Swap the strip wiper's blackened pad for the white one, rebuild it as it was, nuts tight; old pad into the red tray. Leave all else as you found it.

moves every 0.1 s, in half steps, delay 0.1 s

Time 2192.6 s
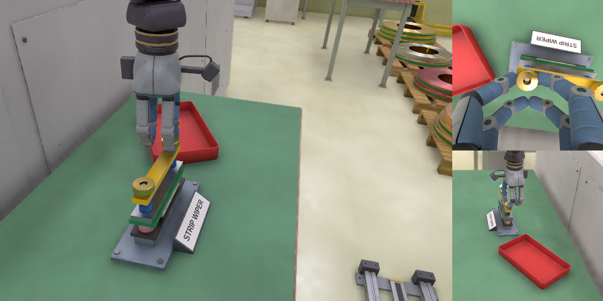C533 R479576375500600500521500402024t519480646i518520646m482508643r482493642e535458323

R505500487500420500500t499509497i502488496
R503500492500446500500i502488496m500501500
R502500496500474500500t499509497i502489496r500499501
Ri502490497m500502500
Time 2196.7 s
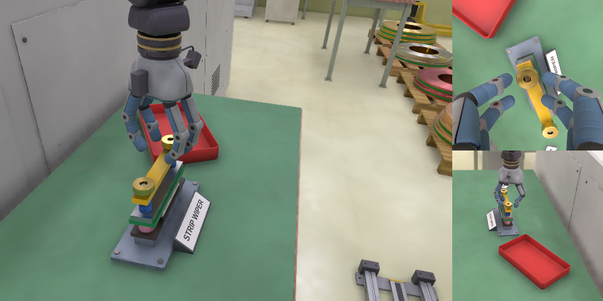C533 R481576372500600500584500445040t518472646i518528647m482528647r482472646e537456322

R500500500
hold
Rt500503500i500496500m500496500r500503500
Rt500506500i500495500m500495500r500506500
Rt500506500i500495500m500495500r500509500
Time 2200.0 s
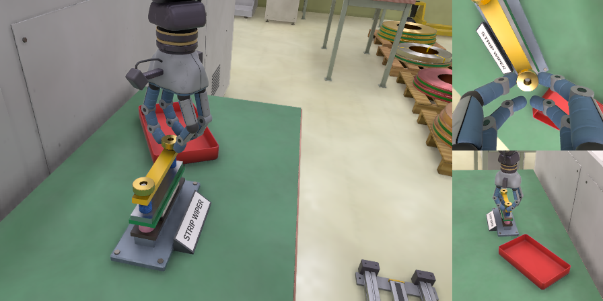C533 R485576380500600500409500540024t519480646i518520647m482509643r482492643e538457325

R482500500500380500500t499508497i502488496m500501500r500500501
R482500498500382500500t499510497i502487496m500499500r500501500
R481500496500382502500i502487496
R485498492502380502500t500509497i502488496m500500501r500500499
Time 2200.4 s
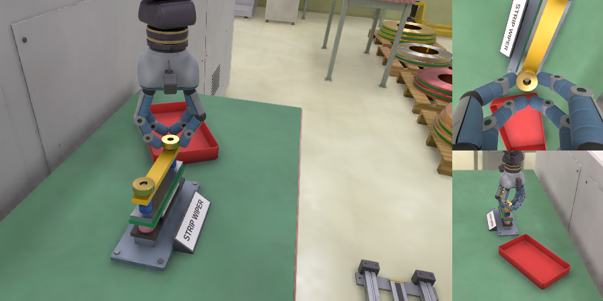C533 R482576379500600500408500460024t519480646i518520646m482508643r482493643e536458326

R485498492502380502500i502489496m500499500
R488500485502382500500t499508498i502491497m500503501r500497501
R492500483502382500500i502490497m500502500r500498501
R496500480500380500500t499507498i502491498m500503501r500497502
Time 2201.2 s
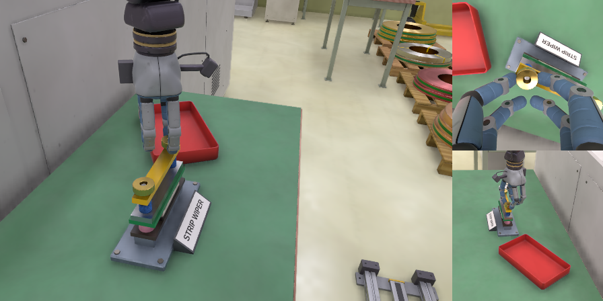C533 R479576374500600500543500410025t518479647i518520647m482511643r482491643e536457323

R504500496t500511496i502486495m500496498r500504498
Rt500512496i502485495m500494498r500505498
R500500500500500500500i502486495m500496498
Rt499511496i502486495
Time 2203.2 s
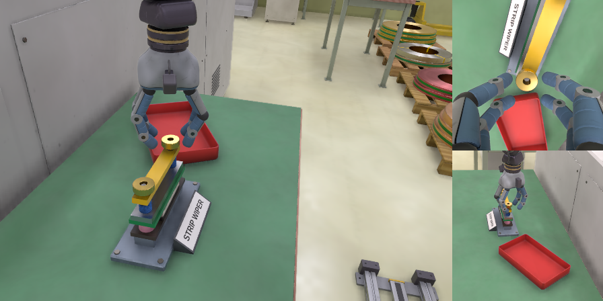C533 R483576380500600500400500501040t519472647i518528647m482528647r482473647e537458326

R516502496500612500500
R515500492498612500500
R513500488498614500500
R511500489500614500500
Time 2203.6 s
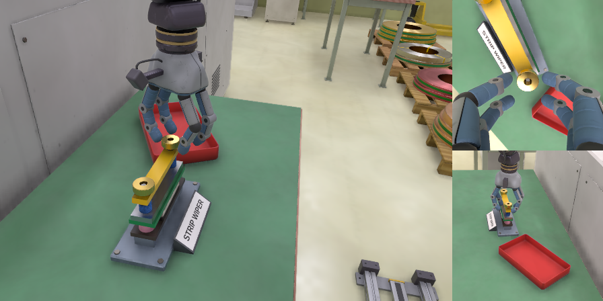C533 R486576379500600500430500572040t519472647i518528647m482528646r482472647e539456325

R507500489500590500500
R503500494500546500500
hold
hold
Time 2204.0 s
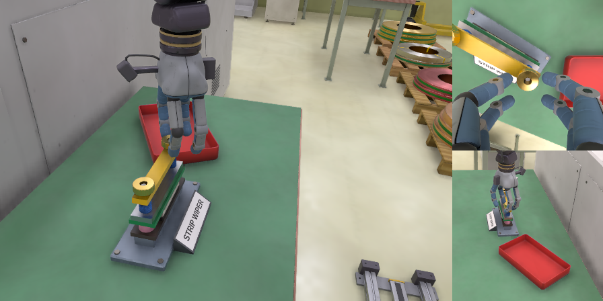C533 R487576377500600500464500593040t519472647i518528647m482528646r482472647e540456324

Rt500502500i500498500m500499500r500502500
Rt500505500i500494500m500495500r500505500
Rm500492500
Rt500505500i500494500m500495500r500505500
Rt500505500i500494500m500495500r500505500
Rt500505500m500496500r500505500
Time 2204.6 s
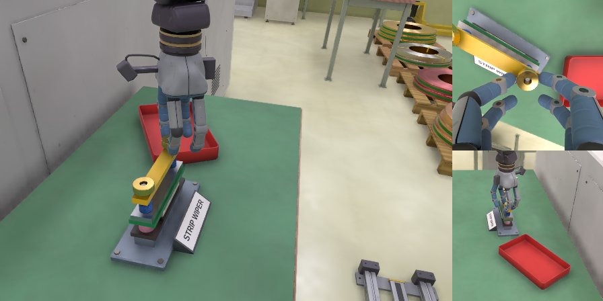C533 R487576377500600500464500593029t519478647i518522647m482522646r482477646e540456324

Rt500502499i500496498m500497499r500502499
Rt500505498i500491497m500493498r500506498
Rt500509497i500485495m500489496r500511496
Rt500510496i500484494m500488495r500512495
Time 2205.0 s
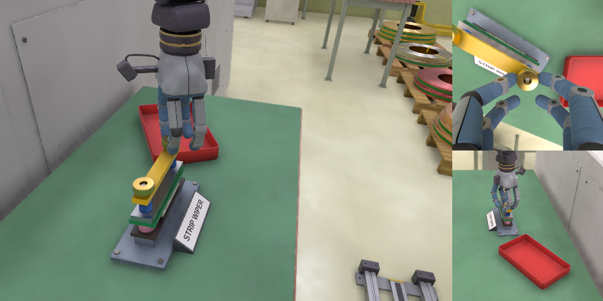C533 R487576377500600500464500593026t519479646i518521647m482517645r482482645e540456324

Rt500511496i500482494m500490496r500511496
R500500502500492500500t500512496i500482494m500494498
R500500502500478500500
R499498506500458500500i500481494m500497500
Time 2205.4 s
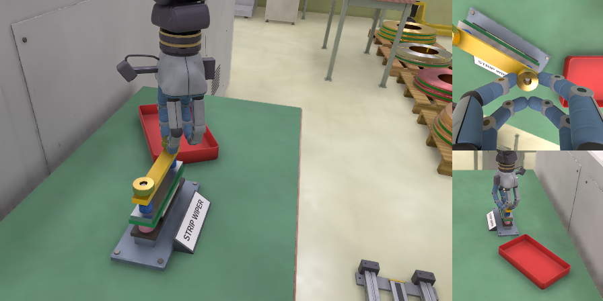C533 R487576378500600500460500592024t519480646i518520647m482507642r482493641e540456324

R495498509500438500500
R491500509500414500500i500482494m500498500r500501500
R487500510500396500500t499510497i500485495m500499500r500500501
R485500508502386500500t499509497i500486495m500502500r500498501
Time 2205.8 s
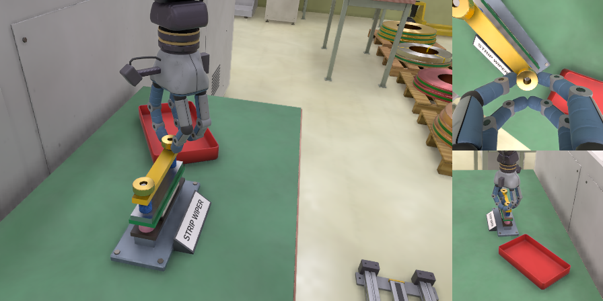C533 R486576379500600500429500570024t519480646i518520647m482506642r482493642e539456325

R485500508502382500500t499507498i500488496m500503501r500497501
R484500504502382500500t499506498i500491497m500505502r500495502
R482500500500382500500t499505499i501492498m500505502r500495502
R482498498500382502500i501493498
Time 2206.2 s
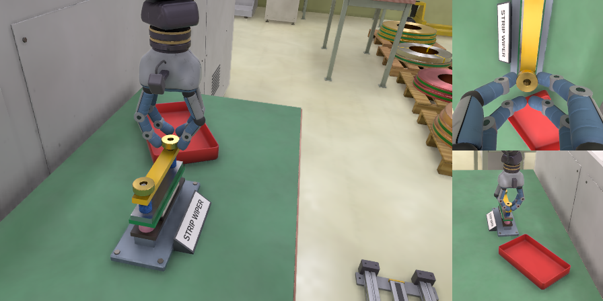C533 R483576380500600500401500487024t519479647i518520647m482510644r482489644e536458326

R485500494500384502500i501493498m500503501
R487498489502384502500t499506498i501493497
R488500485502382500500t499505498i501493498r500499500
R492500483502382500500i501493498m500502500r500498500
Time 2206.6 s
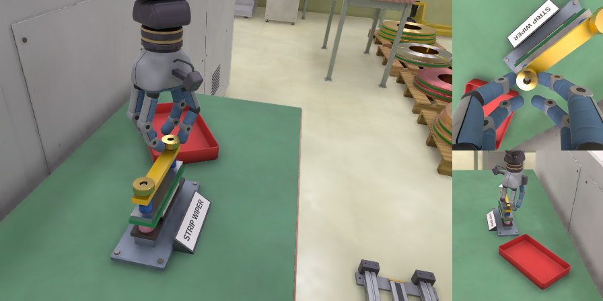C533 R480576378500600500441500419025t519479647i518520647m482513645r482487645e535458325

R494500485500384500500i501495499
R498500482500384500500t500506498i501494498m500501500r500499500
R500500482500386502500t500508497i501492497m500498499r500502499
R504500485502404502500t500507498i501491498
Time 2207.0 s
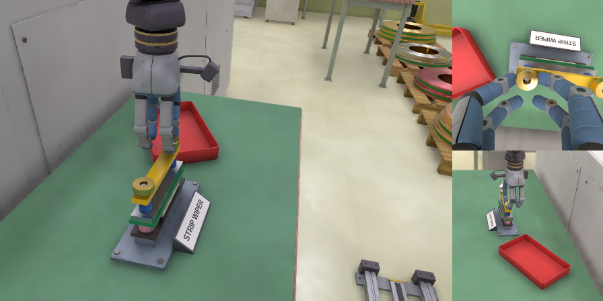C533 R479576375500600500519500402025t519479647i518520647m482514645r482485645e535457323

R505500489502430500500i501492498
R501500494500462500500t499509497i501490497m500497499r500503499
Rt499507498i501492497m500499500r500501500
R500500500500498500500i501492498
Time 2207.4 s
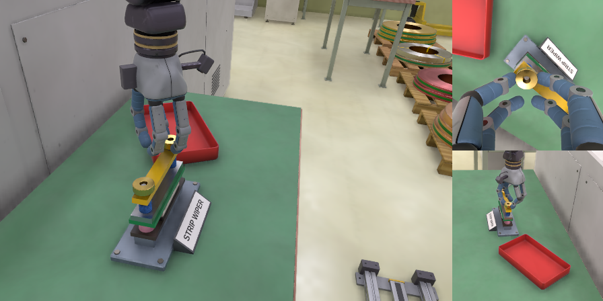C533 R480576373500600500558500418025t519479647i518520647m482512644r482488644e536457322

Rt500508497i501490497m500499500r500501500
Rt500510497i501489496m500497499r500503499
Rt500508498i501491497
R500498500500506500500t500502499i500497499m500499500r500501500
R500498502500514500500t500499500i500501500m500502501r500498501
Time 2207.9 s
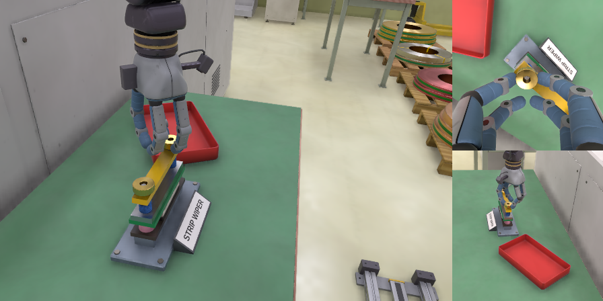C533 R480576373500600500557500418024t519479647i518520647m482509643r482490643e536457322

R498500504500528500500m500503501r500497501
R497500506500544500500t500499500i500501500m500504501r500496501
R497500510498572500500i500501500m500503500r500497500
R498500514498598500500t500497500i500503500m500504500r500496500
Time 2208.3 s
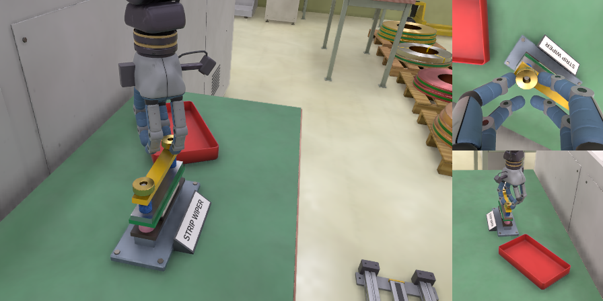C533 R479576374500600500536500407029t519477647i518522647m482512644r482487644e536457323

R500500518498612500500t500493500i500507500m500511501r500490501
R502500518500616498500t500494500m500512502r500488502
R506502517500616498500t500497500m500511502r500489502
R510502515500616500500t500501500
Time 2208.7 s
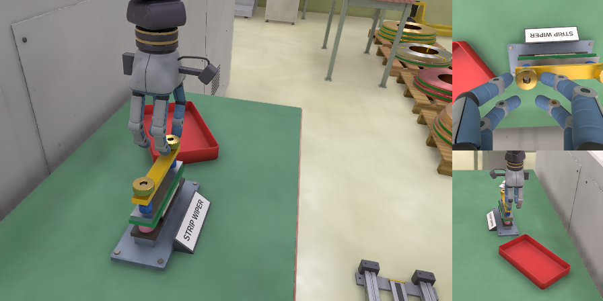C533 R479576378500600500460500408040t519471647i518527647m482522645r482477645e535458325

R514500513500616500500m500504501
R515500508498616500500
R515500506498616500500r500499500
R517500504500616500500
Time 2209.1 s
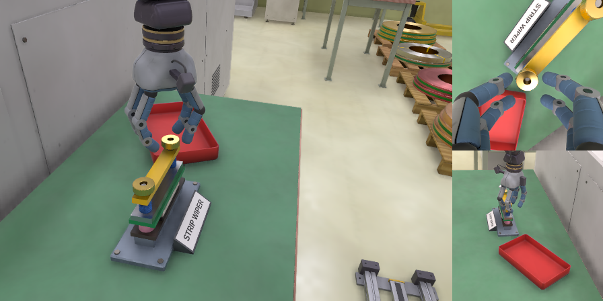C533 R482576380500600500406500466040t519472647i518528647m482527647r482473646e537458326

R518500500500616500500
R518500496498616500500
R515500492498616500500
R513500490498616500500
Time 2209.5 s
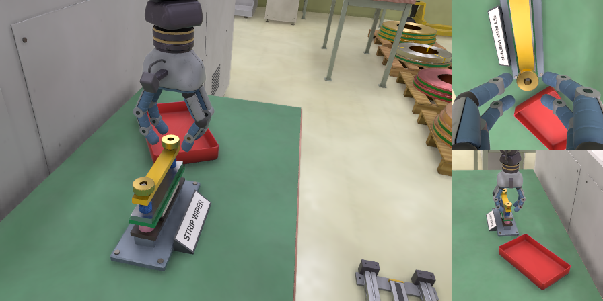C533 R485576380500600500411500545040t519472647i518528647m482527647r482473646e539457325

R511500489500616500500
R511500487500616498500
R506502481498616498500
R502500482498616500500
